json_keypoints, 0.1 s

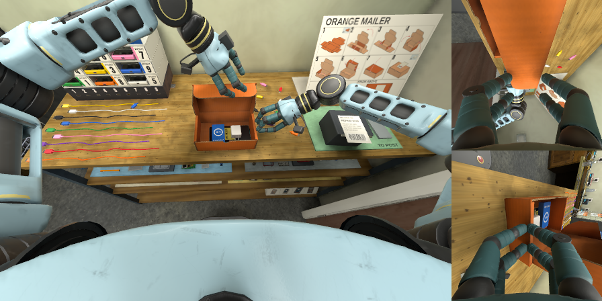R 454 -132 919, -3 77 -63, -2 63 77, 0, tips 19 -7 130, 19 7 131, -19 7 130, -19 -6 130. L 487 -40 1070, 10 -57 -82, 99 2 11, 44, tips 18 30 131, 19 -30 131, -19 -30 131, -19 30 131. Base. Camera 117 -3 1351, 48 -1 -88, -2 -100 0
{"right": {"points": [456.7, -225.2, 995.5, 453.9, -138.8, 911.6, 453.5, -126.1, 927.1], "thumb": [18.6, -6.6, 130.4], "index": [18.6, 6.8, 131.3], "middle": [-18.6, 6.9, 130.1], "ring": [-18.6, -6.2, 130.0]}, "left": {"points": [474.5, 27.5, 1168.5, 518.6, -39.7, 1073.9, 454.8, -41.3, 1067.0], "thumb": [18.3, 30.2, 131.1], "index": [18.6, -30.2, 131.0], "middle": [-18.6, -29.6, 131.3], "ring": [-18.6, 29.7, 131.0]}, "base": [0.0, 0.0, 0.000]}

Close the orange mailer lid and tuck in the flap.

{"right": {"points": [456.2, -223.1, 993.0, 453.9, -137.2, 908.5, 453.5, -124.4, 923.9], "thumb": [18.5, -4.5, 129.5], "index": [18.6, -0.4, 128.4], "middle": [-18.6, 3.6, 128.6], "ring": [-18.6, -3.1, 128.6]}, "left": {"points": [446.0, 28.4, 1129.1, 492.2, -39.9, 1036.2, 429.0, -40.8, 1027.4], "thumb": [18.3, 30.4, 131.1], "index": [18.6, -30.0, 131.1], "middle": [-18.6, -29.9, 131.3], "ring": [-18.6, 30.5, 131.0]}}
